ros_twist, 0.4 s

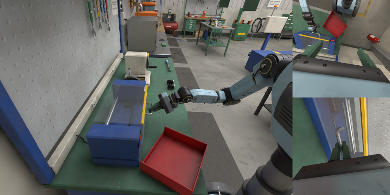R 520 -317 146, 89 15 -44, 44 0 90, 10. L 357 -18 670, 0 0 -100, 0 100 0, 110. Camera 519 354 673, 3 -83 -55, -100 -6 2

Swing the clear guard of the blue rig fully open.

right_twist: {linear: {x: -0.010, y: -0.001, z: 0.116}, angular: {x: 0.00, y: 0.07, z: -0.01}}
right_gripper: {position: 0.007}
left_twist: {linear: {x: 0.000, y: 0.000, z: 0.000}, angular: {x: 0.00, y: 0.00, z: 0.00}}
left_gripper: {position: 0.110}
